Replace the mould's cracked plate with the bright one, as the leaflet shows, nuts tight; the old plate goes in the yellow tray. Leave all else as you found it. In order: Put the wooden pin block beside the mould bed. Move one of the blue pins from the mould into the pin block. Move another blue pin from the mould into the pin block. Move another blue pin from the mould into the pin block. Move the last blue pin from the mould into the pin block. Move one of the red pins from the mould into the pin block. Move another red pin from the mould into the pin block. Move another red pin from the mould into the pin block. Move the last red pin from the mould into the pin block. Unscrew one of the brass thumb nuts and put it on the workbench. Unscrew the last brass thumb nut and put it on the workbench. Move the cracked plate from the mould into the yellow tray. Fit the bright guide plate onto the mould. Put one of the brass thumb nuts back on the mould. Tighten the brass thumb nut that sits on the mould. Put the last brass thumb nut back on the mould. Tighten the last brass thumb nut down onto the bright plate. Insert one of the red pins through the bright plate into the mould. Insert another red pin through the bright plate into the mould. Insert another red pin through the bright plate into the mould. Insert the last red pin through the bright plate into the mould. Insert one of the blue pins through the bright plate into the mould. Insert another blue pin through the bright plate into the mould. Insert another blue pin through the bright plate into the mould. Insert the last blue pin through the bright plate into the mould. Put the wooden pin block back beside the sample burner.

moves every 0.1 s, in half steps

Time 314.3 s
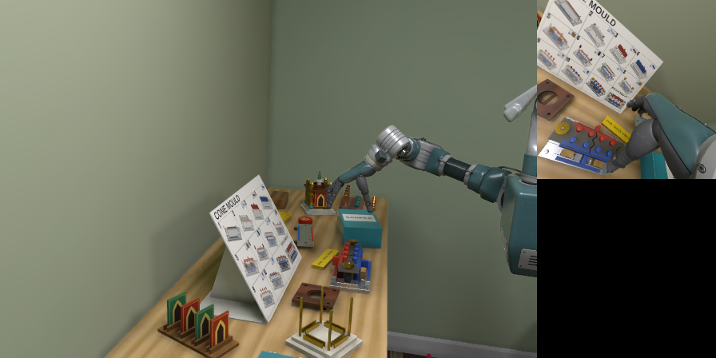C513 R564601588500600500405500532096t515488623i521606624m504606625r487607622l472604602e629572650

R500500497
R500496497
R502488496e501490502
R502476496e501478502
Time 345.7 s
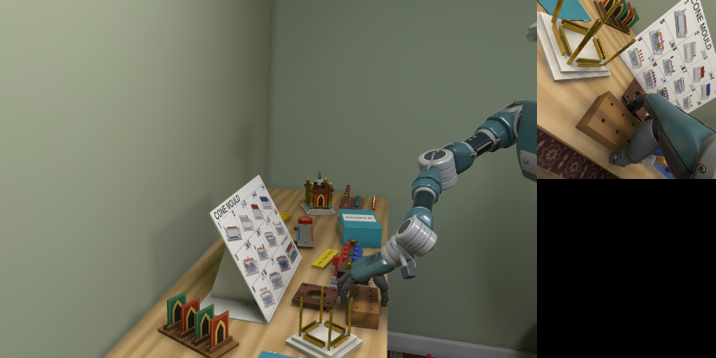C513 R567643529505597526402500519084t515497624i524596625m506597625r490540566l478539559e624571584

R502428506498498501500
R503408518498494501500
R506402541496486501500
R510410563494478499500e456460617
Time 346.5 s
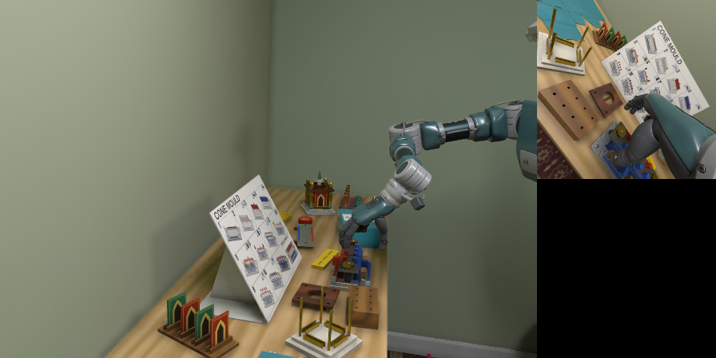C513 R570617554498599516401500487084t515497624i524596625m506597625r490540566l478539559e612557627

R515500609489462496500
R516500606489462496500
R515500605489462496500
R513500606488462494500
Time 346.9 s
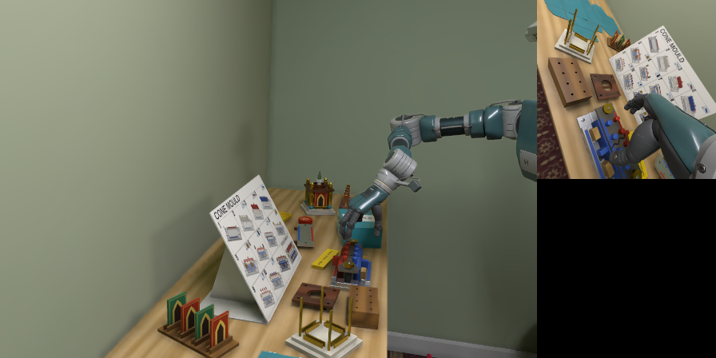C513 R572617577497600507408500460084t515497624i524596625m506597625r490540566l478539559e621555658

R512500601490464493500
R511498593491466494500
R507498568492474496500
R506500544495482496500
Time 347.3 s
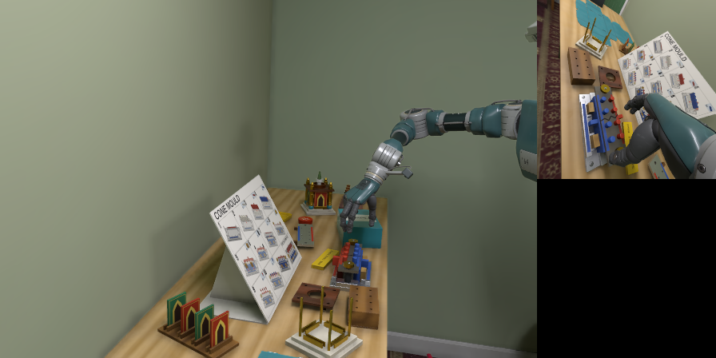C513 R574617594499600500419499441084t515497624i524596625m506597625r490540566l478539559e634550677

R505500519
hold
R502498499
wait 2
Rt500499500i498502500m500494499
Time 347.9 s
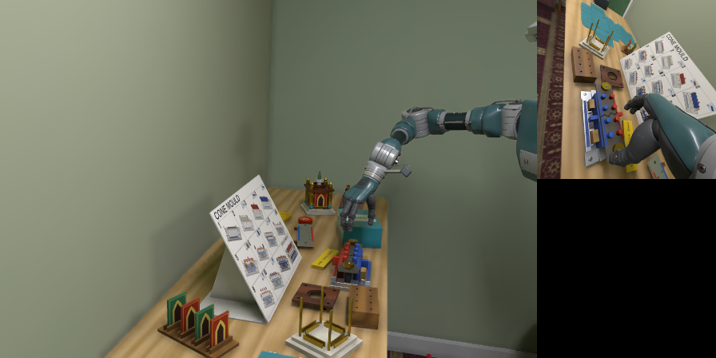C513 R574617596500600500420500440084t515497624i524596625m506597625r490540566l478539559e636550679

Rt500496500i496505500m499473492
Rt500493499i493507499m499453471
Rt500492499i493506499m500458455
Ri495504499
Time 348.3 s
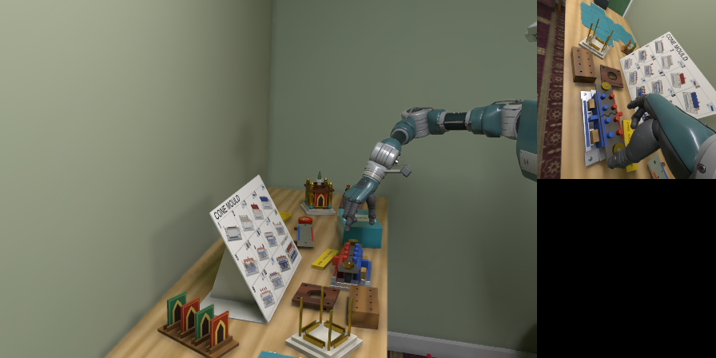C513 R574617596500600500420500440071t515490624i517604624m505549596r490540566l478539559e636550679

hold
Rm500498493
Rm500500495
hold
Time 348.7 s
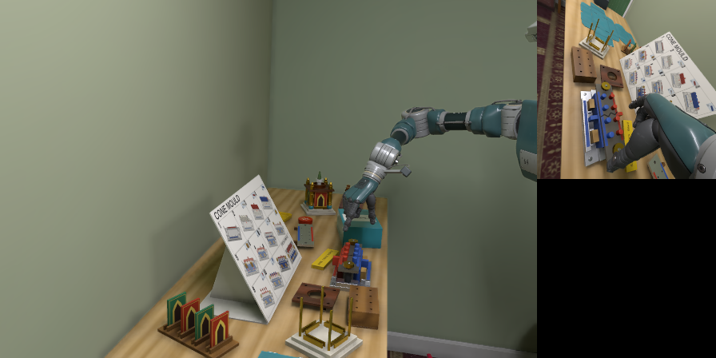C513 R574617596500600500420500440072t515488623i515606624m506543576r490540566l478539559e636550679

hold
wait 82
R503488498t500505501i500489502
R502478499t500510502i500484502
R502490499t500512501i500484501
